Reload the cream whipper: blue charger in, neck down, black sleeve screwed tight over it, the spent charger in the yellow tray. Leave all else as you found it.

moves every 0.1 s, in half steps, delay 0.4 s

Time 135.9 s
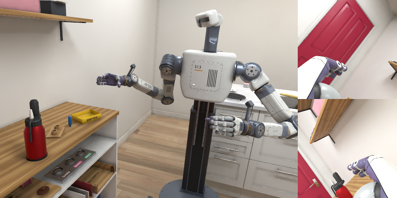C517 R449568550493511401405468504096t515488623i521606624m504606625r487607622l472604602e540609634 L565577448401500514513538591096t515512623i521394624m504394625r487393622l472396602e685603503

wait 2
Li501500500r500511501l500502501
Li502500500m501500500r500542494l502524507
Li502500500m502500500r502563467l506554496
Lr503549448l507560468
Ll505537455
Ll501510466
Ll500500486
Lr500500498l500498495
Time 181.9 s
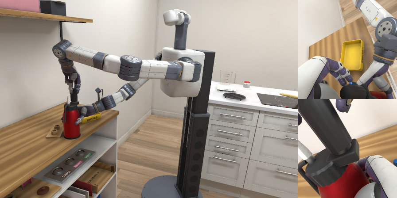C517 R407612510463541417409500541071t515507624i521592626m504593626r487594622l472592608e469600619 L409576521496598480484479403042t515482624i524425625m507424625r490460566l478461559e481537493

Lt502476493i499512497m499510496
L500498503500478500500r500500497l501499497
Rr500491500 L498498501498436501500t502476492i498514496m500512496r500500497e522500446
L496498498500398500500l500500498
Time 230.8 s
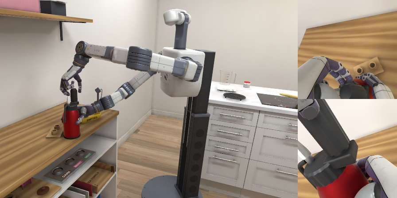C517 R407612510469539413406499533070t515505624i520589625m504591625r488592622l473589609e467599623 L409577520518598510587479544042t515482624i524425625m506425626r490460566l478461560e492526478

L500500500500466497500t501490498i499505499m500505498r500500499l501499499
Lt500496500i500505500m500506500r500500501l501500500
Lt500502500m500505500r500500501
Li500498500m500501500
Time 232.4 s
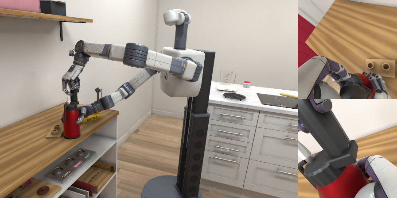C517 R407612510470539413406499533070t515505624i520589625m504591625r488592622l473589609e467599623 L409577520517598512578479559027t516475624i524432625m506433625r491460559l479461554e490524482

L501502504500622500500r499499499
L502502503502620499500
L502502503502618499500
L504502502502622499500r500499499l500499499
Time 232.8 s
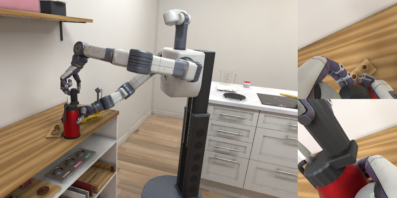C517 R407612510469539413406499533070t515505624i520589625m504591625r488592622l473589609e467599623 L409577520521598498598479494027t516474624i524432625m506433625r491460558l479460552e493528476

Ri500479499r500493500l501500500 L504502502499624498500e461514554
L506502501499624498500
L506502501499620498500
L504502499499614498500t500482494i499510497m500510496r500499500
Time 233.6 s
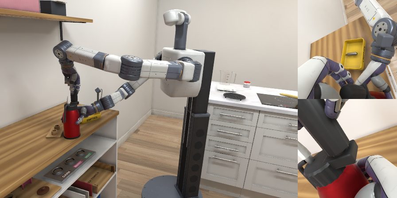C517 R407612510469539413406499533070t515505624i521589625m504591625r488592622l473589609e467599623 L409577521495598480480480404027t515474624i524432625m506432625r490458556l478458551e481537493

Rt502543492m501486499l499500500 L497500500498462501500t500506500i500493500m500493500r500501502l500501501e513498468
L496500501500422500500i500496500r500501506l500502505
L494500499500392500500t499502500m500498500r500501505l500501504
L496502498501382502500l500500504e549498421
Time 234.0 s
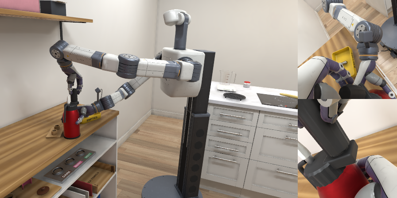C517 R407612510469539413406499533070t515505624i521589625m504591625r488592622l473589609e467599623 L410577521493598481466479408032t516477624i524429625m506430625r490459556l478458551e479537497

L496500498501376502500r500500502l501501504
L497498500501378502500r500500502l501501504
L497498500501380502500r500500502e533472461
Rt502544491i500478499r500492500 L497500500501380502500r500500502
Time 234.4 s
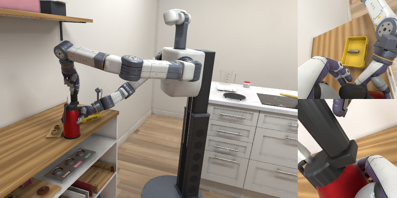C517 R407612510469539413406499533070t515505624i521589625m504591625r488592622l473589609e467599623 L409577520506598479526478406042t515482624i524425625m506424625r490460561l478460555e486537484

L498500497501380502500r500500502
L498500497501378502500r500500502e506458505
L498498497501376502500
L500498497500376500500
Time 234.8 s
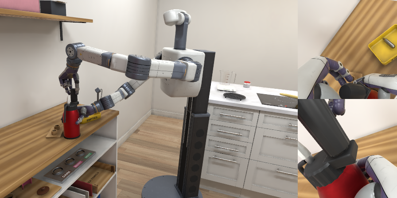C517 R407612510469539413406499533070t515505624i521589625m504591625r488592622l473589609e467599623 L409577520518598488581478446042t515482624i524425625m506424625r490460564l479461559e491534477

L502500499500376500500
L500500497500376500500e467478552
L500502497500380500500
L503500498500386500500t500497500i500503500m500503500
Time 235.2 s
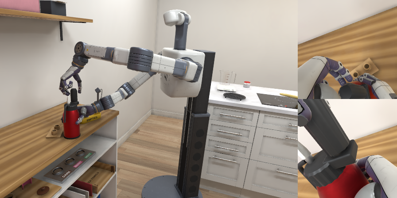C517 R407612510469539413406499533070t515505624i521589625m504591625r487592622l473589609e467600623 L409577520520598507593479531042t515482624i524425625m506424625r490460566l479461559e492525478

L503502500499420498500t500488500i500512500m500511500e473500545
L503500500500460497500m500511500
L500500500t500495499i499501499m500501499
Lt502487496i499503498m500502498r500500498l500500498
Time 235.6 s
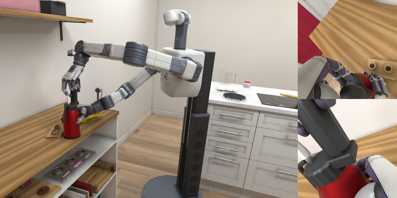C517 R407612510469539413406499533070t515505624i521589625m504591625r487592622l473589609e467599623 L409577520508598519542480589040t515481624i524425625m506426625r490460566l479461559e486522488

Lt503478493i498508497m500507497r500500497
L500500500500502500500t503477493i499510497m499509497r500500497l501500497
L500500500500534500500t503477493i498513497m499511497r500500497
L497500500500576500500r500500497l501499498e524496462
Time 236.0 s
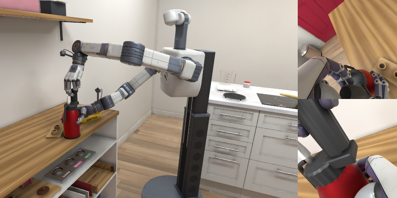C517 R407612510469539413406499533070t515505624i521589625m504591625r487592622l473589609e467599623 L409577520505598520525479594029t514475624i524431625m506431624r490460566l479461559e484522491

L497500500500608500500r500500497l500500498
L497500502500620500500r500500497l500500498
L498500504500622500500e532522446
L498500504503622500500t500476492r500499497l500499498
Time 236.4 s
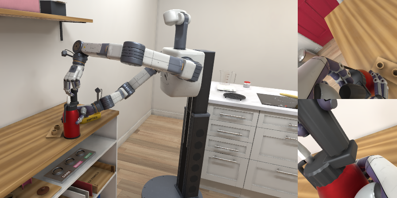C517 R407612510470539413406500533070t515505624i521589625m504591625r487592622l473589609e467599623 L409577520510598518545479587027t516474624i524431625m505433624r490460562l479461556e486522488

L498500504503624500500e521528465
L500500503502626499500
L501500504500622500500r499499499l500499499
L501500504502620499500
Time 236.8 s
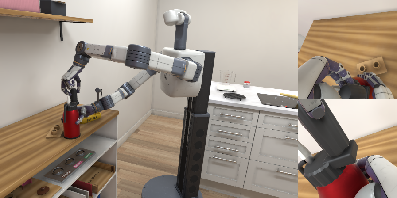C517 R407612510470539413406500533070t515505624i521589625m504591625r487592622l473589609e467599623 L409577520520598505594479528027t516474624i523431625m505433625r491460558l479460553e492525478

L502500503502620499500e475534521
L502500503502622499500t499477493m501510496r500498499l500499499
L505500504500624500500
L505500504500624500500e452510566
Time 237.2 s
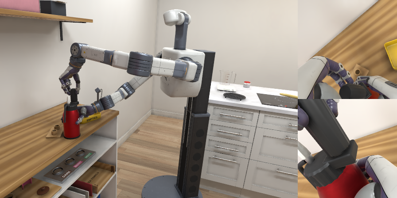C517 R407612510469539413406499533070t515505624i521589625m504591625r487592622l473589609e467599623 L409577520519598490589479459027t516474624i523431625m505432625r490459557l478459552e493530475

L506500501499620498500
L504500499499616498500t501479493i499511497m500510496
Rt502543492i499479499r501492500l501500500 L503500500499586498500t501491498i500505499m500505499
Lt501500500i500499500m500499500
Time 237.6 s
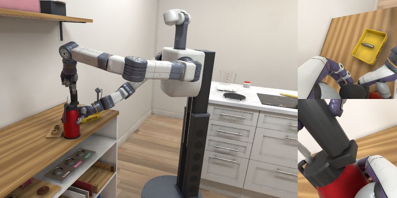C517 R407612510469539413406499533070t515505624i521589625m504591625r487592622l473589609e467599623 L409577521504598480521479404027t514474624i524431625m506432625r490457556l478458551e486537484

Lt500502500i499497500m500497500
L500500497498500501500t500504500i499495500m500495500
Rt502544491i499478499m500486498 Lt500507500i500493500m500493500r500501502l500501501
Lt501506500i500496500m500496500r500502506l501502505
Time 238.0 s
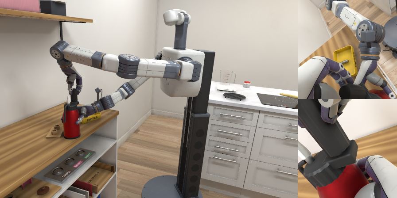C517 R407612510469539413406499533070t515505624i521589625m504591625r488592622l473589609e467599623 L409577521493598481466480408028t514475624i524431625m506432625r490457556l478458551e479536497

Lt501503500i500499500r500501504l500502503
L500500500500488500500l501502505
L498500501500450500500r500502504l500501504e517500460
L497502500500412500500
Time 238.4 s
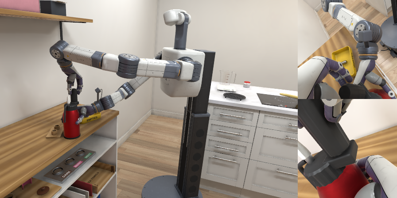C517 R407612510469539413406499533070t515505624i521589625m504591625r488592622l474589609e467599623 L409577521492598480466479408042t514481624i524424625m506425625r490458558l478459553e479536497

L496500498500388500500l500500502e546498421
L496500498501380502500r500500502
L497498500501376502500l501500501
Rt502543492i500479499l499500500 L497498500501376502500r500499501e541478447
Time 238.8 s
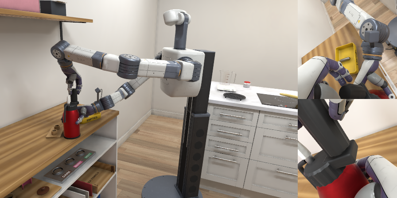C517 R407612510469539413406499533070t515505624i521589625m504591625r488592622l474589609e467599623 L409577521499598478493478403042t515482624i523425625m506425625r490460564l478461558e482537490

L496498498501378502500r500499501
L496500498501380502500e523462481
L499502498501380502500
L499500498501378502500e502460509
